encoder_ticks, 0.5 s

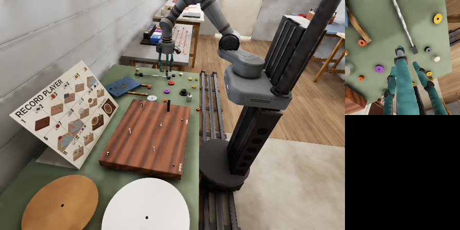R joints 50 -38 36 108 -11 42 -40, 513 -203 88, -1 0 -100, 28 -96 0, 64. Torso joints 743. Base. Camera 370 890 651, 5 -75 -66, -99 -12 6
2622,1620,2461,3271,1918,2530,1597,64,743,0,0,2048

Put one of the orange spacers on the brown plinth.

2488,1641,2591,3092,1907,2586,1559,38,743,0,0,2048
